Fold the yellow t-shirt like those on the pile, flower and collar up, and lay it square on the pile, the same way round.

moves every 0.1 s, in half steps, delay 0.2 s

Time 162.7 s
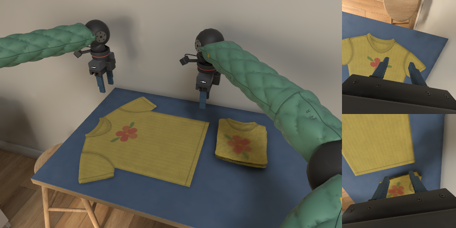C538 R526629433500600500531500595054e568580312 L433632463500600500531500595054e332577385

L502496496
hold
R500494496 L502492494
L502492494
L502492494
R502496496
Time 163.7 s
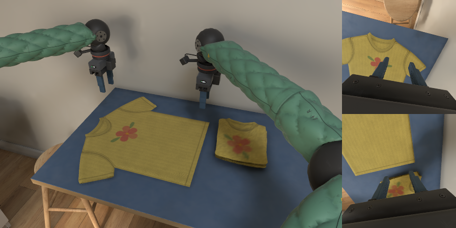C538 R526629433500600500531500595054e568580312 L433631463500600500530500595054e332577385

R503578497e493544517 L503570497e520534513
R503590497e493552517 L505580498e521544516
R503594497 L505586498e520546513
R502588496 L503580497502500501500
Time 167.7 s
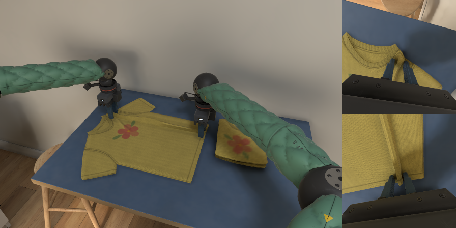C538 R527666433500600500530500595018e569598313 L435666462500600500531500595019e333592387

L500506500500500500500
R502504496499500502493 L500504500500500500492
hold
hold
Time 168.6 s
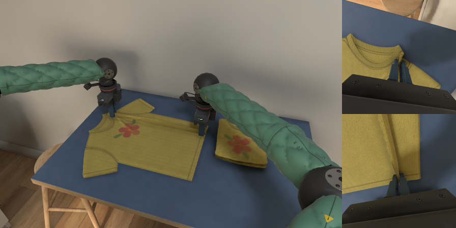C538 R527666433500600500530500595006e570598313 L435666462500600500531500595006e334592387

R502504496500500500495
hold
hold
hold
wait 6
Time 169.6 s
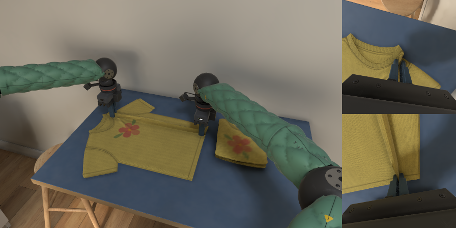C538 R527666433500600500530500595004e570598313 L435666462500600500531500595006e334592387

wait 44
R502494496 L498494499
R501482498 L498482499
R503466499 L500466500502500501495
R503452499 L501452498e520484504
R503442499 L501442498
R504438502 L500436500
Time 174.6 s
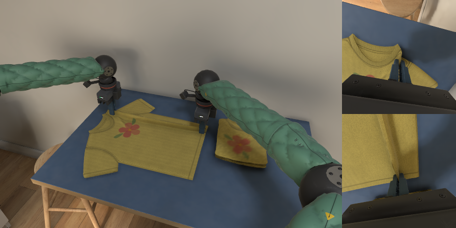C538 R527663433500600500530500595004e570596313 L435662463500600500531500595004e333591387

R505436504 L501432503
R504430506 L501428507e528482506
R505424509 L505424509e533478505
R505422509 L507420509e535476504
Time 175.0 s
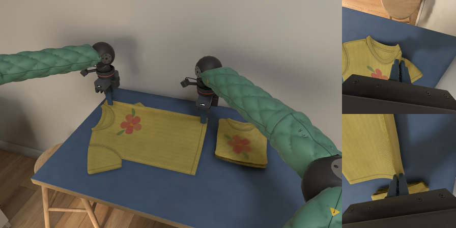C538 R527650434500600500530500595004e569591313 L435650463500600500531500595004e333586386

R506422511 L506422511e537480505
R503422512 L505420513e541478507
R505424513 L505424513e544482508
R507424514 L507424514e545482506
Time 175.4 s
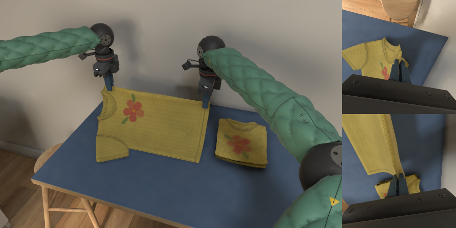C538 R528634437500600500530500595004e566584314 L436634466500600500531500595004e336579386

R507424514 L507424514e546480505
R505424513 L507424514e550480506
R505422513 L507420514e552480505
R505422513 L505422513e554482506
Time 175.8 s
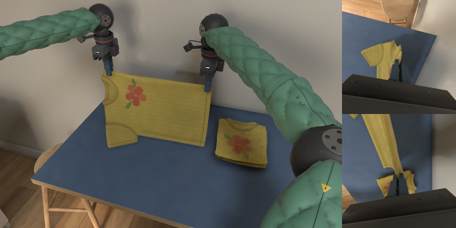C538 R529619440500600500530500595004e561577317 L437619470500600500531500595004e340572386

R506424511 L505424513e557480505
R508426512 L505424513
R507426514 L507424514
R505430513 L508426512
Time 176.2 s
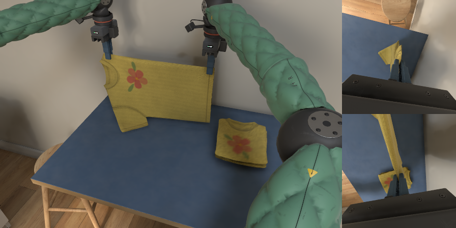C538 R530603444500600500530500595004e554570319 L438603474500600500531500595004e346566385

R504430511 L508432512
R505436509 L506438511e565482500
R506448507 L505444509
R504454506 L504450506
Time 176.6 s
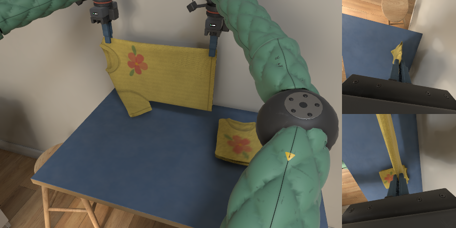C538 R531590447500600500530500595004e545563323 L439590476500600500531500595004e354561384

R506462502 L502464505
R502472501 L503470503
R501484498 L502482501
hold
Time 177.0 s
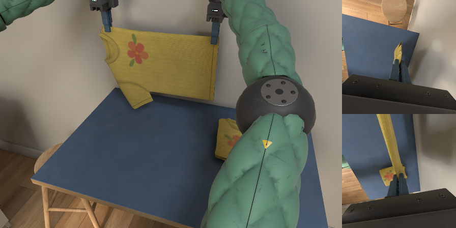C538 R532580449500600500530500595004e537559326 L440580479500600500531500595004e360556383

hold
hold
hold
hold
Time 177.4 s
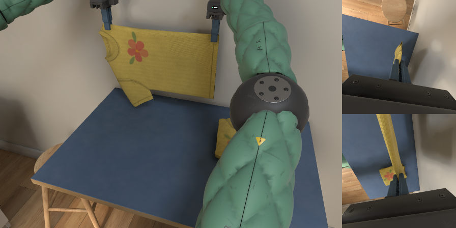C538 R532579450500600500530500595004e534558326 L440579479500600500531500595004e362555383

hold
hold
hold
hold
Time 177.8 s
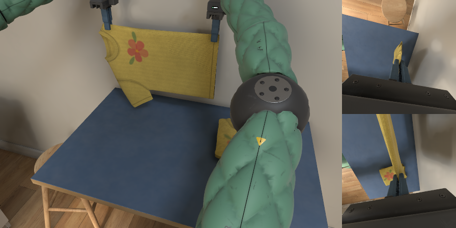C538 R532579450500600500530500595004e534558326 L440579479500600500531500595004e362555383

hold
hold
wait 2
R499504487 L498502488
R496510479503500499500 L496508479
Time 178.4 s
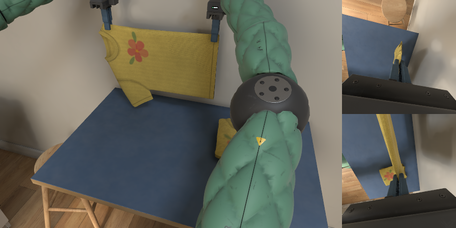C538 R532579450500600500530500595004e534558326 L440579479500600500531500595004e362555383

R496516470 L493514471503500499500
R493518466 L493516466
R490522463504502502500 L488520462503500499500e471516503
R487528460504502500500 L489526460503500497500e468516504
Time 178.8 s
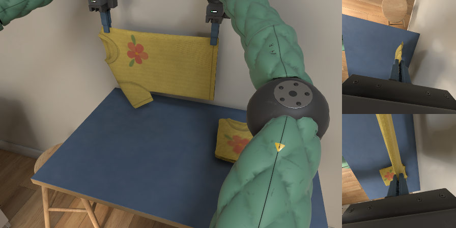C538 R532581448501600501530499595004e542559323 L439581477500600501531499595004e356556383

R488532453504500500500 L486528457505500498500
R485536450504500500500e545518476 L486534452505500498500
R485540448507500499500e549520471 L484540447505500498500
R484544445507500499500 L485544444508500497500
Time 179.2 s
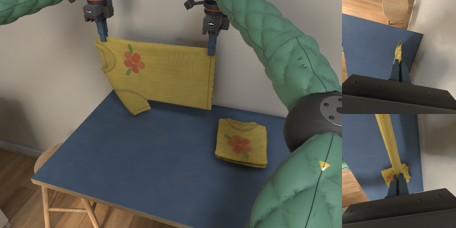C538 R529587439502600504531496595004e555561315 L436587469501600504531496595004e344558382

R483548443509500499500 L483544443508500497500
R484548441510500498500 L483546443508500497500e449528493
R484548441510500498500 L483548445510500498500e451526492
R483550443510500498500 L483550443511500496500e452526490
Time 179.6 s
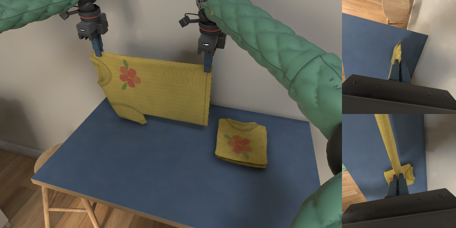C538 R525597428503599510531490595004e569563306 L433597458503599510531490595004e329562379

R484550445510500498500 L483550445509500495500
R485552444510500498500 L483550445511500496500
R483552443510500498500 L485550444510500498500
R483552443510500498500 L486550442510500498500
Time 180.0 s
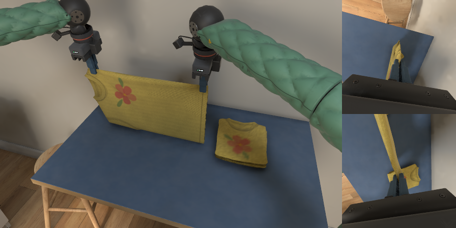C538 R522608417506598517530482594004e579567296 L429608446505598517530482594004e316567376

R484548445510500498500 L484548445510500498500e464524489
R483550443510500498500 L481550444511500496500e462524486
R483548445511500496500 L483548445511500496500e464526487
R485552444512500497500 L483552445511500496500e466530488
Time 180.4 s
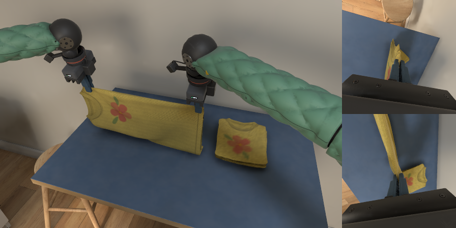C538 R518619406508597524530475592004e587572289 L426619435507597524529475592004e305572372

R484550445512500497500 L484548445512500497500
R485552444512500498500 L485550444512500497500
R483550443511500496500e516522483 L485550444512502497500
R484548445511500496500e516520483 L484548445511502496500
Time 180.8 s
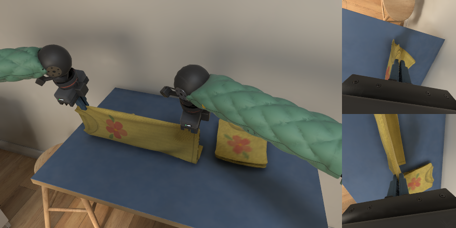C538 R515630394510594532529466590004e593576282 L422630424510594532528466590004e296577368

R483550445512500497500e516524483 L483550445511500496500
R484550445512500497500 L483550445512500497500
R484552445512500497500 L484550445512500497500
R485548448511500496500 L485546450511500496500
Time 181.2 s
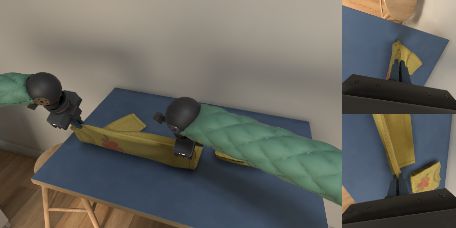C538 R511641383513591540528458586004e597580277 L418641413513591540528458586004e288582364

R486546451510500498500 L486544451510500498500
R489540456510500498500 L487540455510500498500
R490536458510500498500 L488536458510500498500e492518494
R490532463508500497500 L488532462508500497500
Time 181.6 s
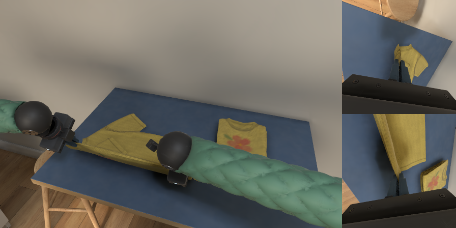C538 R508651373515587547527451583004e600586273 L415651402515587547527451583004e283588361

R490528467508500497500e502516501 L490526467508500497500
R493524471508500497500 L493524471505500498500
R495518476 L495518476505500498500
R495516481504500500500 L495514481504500500500
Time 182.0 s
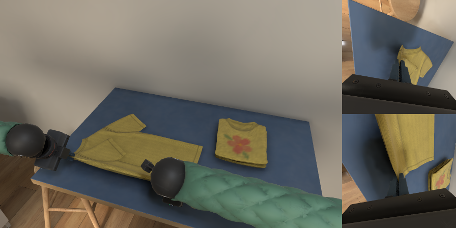C538 R505659365517584552526445580004e601590271 L413659395517584552526445580004e279592358

R497508488 L497508488
hold
hold
L501496498
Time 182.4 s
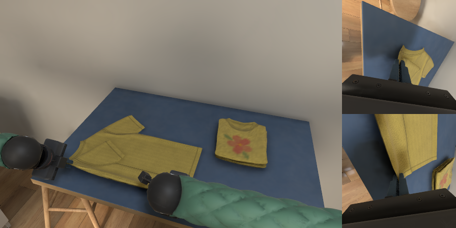C538 R504663362517582555525443578004e602593271 L412662391517582554525443578004e278595358

hold
hold
hold
L500498500
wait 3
R501498498500500500510 L501496498502500501510
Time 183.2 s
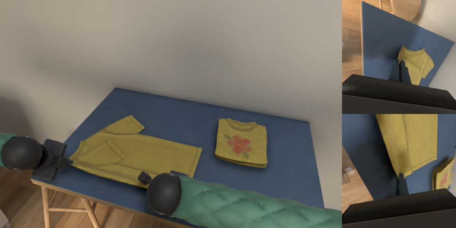C538 R504662362517582555525443578004e602592271 L411663391517582554525443578004e278595357

hold
R502496496 L500496496
hold
hold
hold
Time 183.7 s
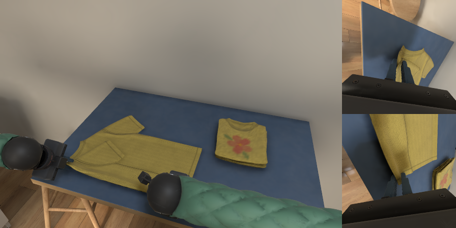C538 R504662362517582554525443578014e602592271 L411663391517582555526443578014e278595358

hold
hold
L501496498
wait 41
R499498497500500500513 L501496498500500500513
R500496496 L502494496
R500494496 L500492496
R500492496 L501492494
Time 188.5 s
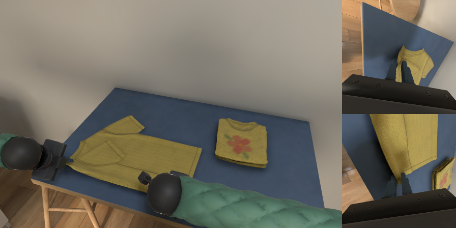C538 R504662361517582554525443578014e602592271 L411662391517582555526443578018e278595357

R498486490 L498486490
R496478485 L497478486
R494466478500500500504 L494466478501500498504
R493458471 L493456471
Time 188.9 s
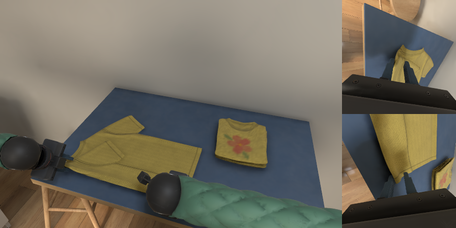C538 R504661361517582554525443578027e602592270 L411661390517582555526443578027e278594357

R494460473 L492460473500500500500
R497478486 L497478486
hold
hold
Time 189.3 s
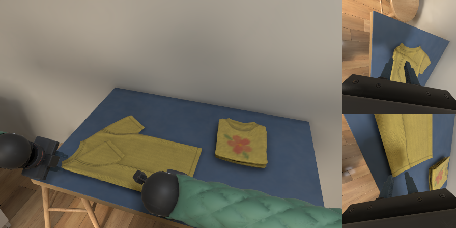C538 R502655356517582554525443578031e603588268 L410655386518582555525442578031e275593354

L501498498
hold
hold
hold
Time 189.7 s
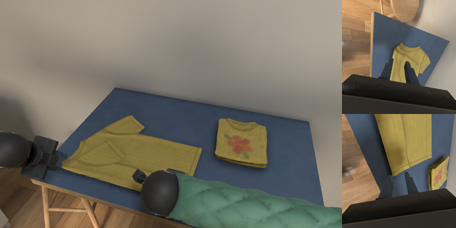C538 R502653356517582554525443578031e603588268 L410653385518582555525443578031e275593354

hold
R503484503497500501500e497488503 L507482505495500502500e513484510
R506468511492500503500e495476502 L512466512490500502500e522474514
R508450521487500505500 L519450521487500505500e530464522
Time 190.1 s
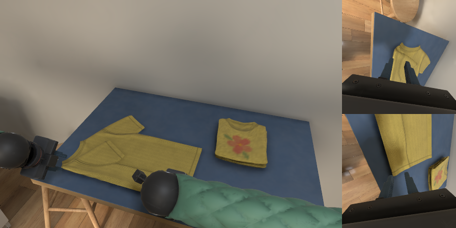C538 R502653355517582554525443578031e603588268 L409653385517582554525443578031e275593354

R509446525482500505503 L523448527484500506503
R512448533480500507500 L532448538480500507500
R514460539477500508504 L538460547477500508500
R517474547480500507500 L545472558480500507500
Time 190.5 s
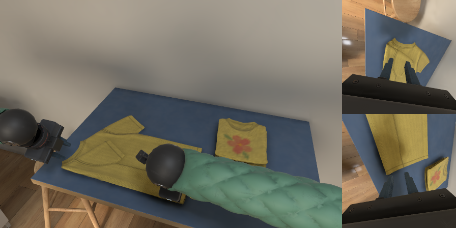C538 R503645360515587547527451583031e602582268 L413645390515587547527450583032e280586357

R519486552482500505500 L548486564482500505500e569480547
R521492553482500505500 L551492570482500505500e575480548
R521492557482500505500 L554492576482500505503e581484550
R525494559484500506500 L557492579482498505500e589490551
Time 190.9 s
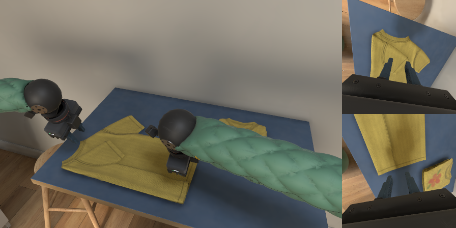C538 R507640369511594533529465589035e599579272 L421640402511594533529465589034e291581365

R523496558484500506503 L557494579484498506500e592496550
R523496558482500505500 L558496582484500506500e595498547
R522494560482500505504 L556496583485500504500e598500545
R520498554485500504500 L552496577485500504500e598502540
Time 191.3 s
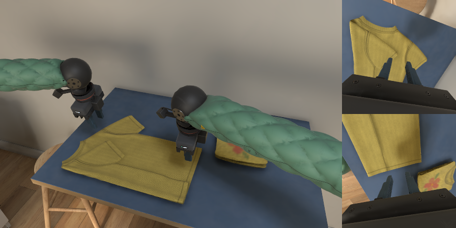C538 R512639384506598519530480593035e595579279 L435639421506598519530480593037e308577375

R520498554487500505500 L550498576485500504503e599506538
R520510550488500503500 L546510570488500503500
R517522547490500502500 L541522566492500503500
R514534539492500503500 L536532559494500504500
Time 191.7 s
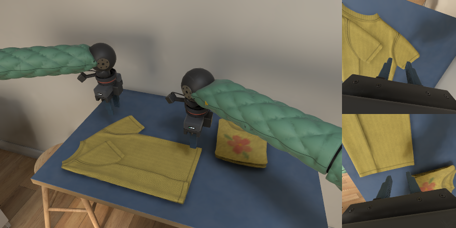C538 R516639396502600508530492595039e590580288 L445639438502600507530493595040e326576382

R512534533495500502500 L531534550495500502500
R511528524495500502500 L524530536495500502500e564528519
R505522518 L517522527e553520514
R503510508 L509510515
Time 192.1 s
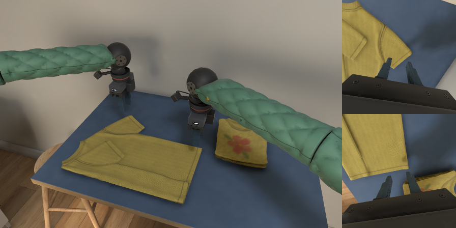C538 R519647404500600501530499595039e586584294 L453647450500600501531499595040e340581387

R502500501500500500500
hold
L502496496500500500500
R499502497 L501502498
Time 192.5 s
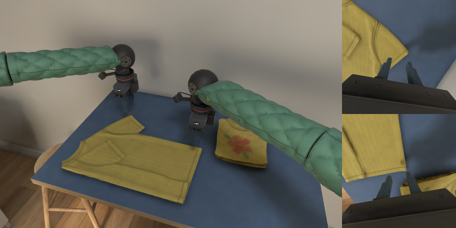C538 R520649406500600500530500595039e584586297 L454649453500600500531500595040e345582389

R499524497 L498522499
R494546498 L496546500
R494560498e490532518 L496560500
R494560498 L496560500e518534508
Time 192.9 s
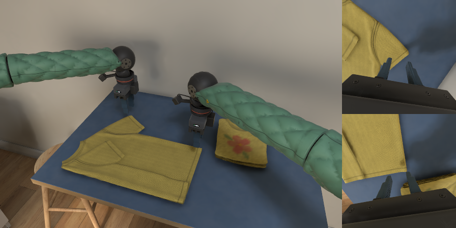C538 R520652406500600500530500595039e584587297 L454652453500600500531500595040e345583389

R497550497 L498548499
R500538496 L499534497
R502522496 L502520496
R501510498 L501512498
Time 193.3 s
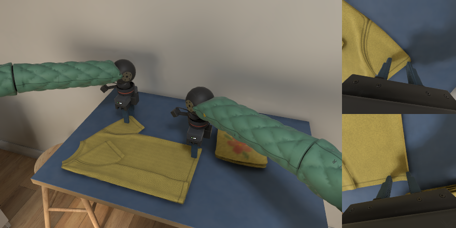C538 R518665406500600500530500595039e584592298 L454664453500600500531500595040e345589390

R501504498 L501504498500500500497
L501504498500500500496
L501504498500500500509
hold
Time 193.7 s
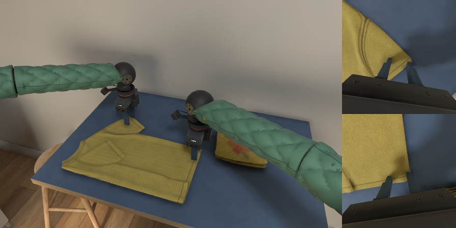C538 R519666406500600500530500595039e584594298 L453666453500600500531500595040e345590390

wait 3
R500504496500500500493 L498504495500500500493
R499504493500500500490 L499504493500500500490
R498504490 L498504490
R499504491500500500490 L498504490
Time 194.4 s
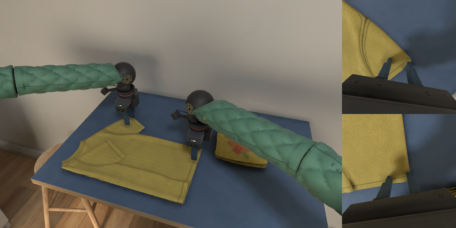C538 R519666406500600500530500595039e584594298 L453666453500600500531500595039e345591390

R498504490500500500490 L498504490499500502491
R499504491500500500496 L498504490499500502490
R499504491 L498504490500500500496
R498504490500500500494 L496504489500500500491
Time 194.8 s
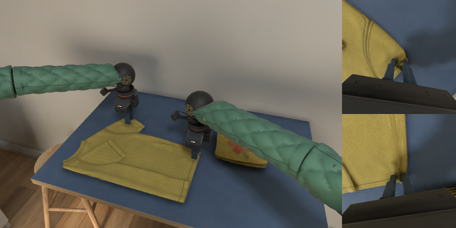C538 R518666405500600500530500595019e585594298 L453666452500600500531500595020e344591390

R498504490 L496504489
R498504490500500500497 L497504492497500501497
R498504490 L498504490
R499504491 L498504490
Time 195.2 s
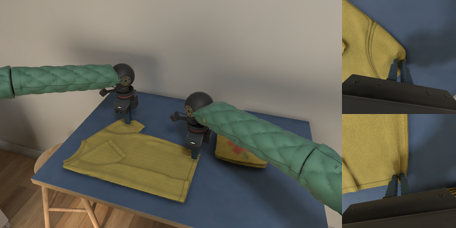C538 R518666404500600500530500595010e585594297 L453666451500600501531499595009e343590389

R498504490 L496504489
R498504490 L496504489
hold
hold
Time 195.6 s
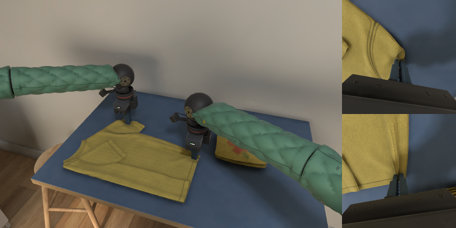C538 R518666402500600501530499595005e586594296 L453666450500600500531500595004e342591389

hold
R500500496 L498494495
R498494495 L497484492e513494501
R498488495 L496470489e509488499
R499482493 L497458486502500501500
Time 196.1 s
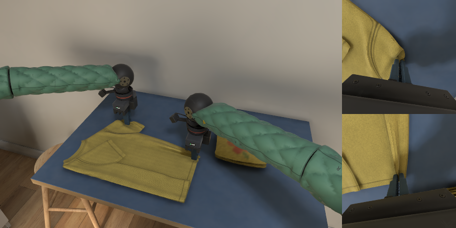C538 R517666402500600500531500595005e586594296 L452666449500600500531500595004e342590389

R499476493503500499500 L496452483503500499500
R499476493505500498495 L494450478505500498500
R498476490508500497500 L490446472508500497500
R497478488510500498500 L488442467510500498500
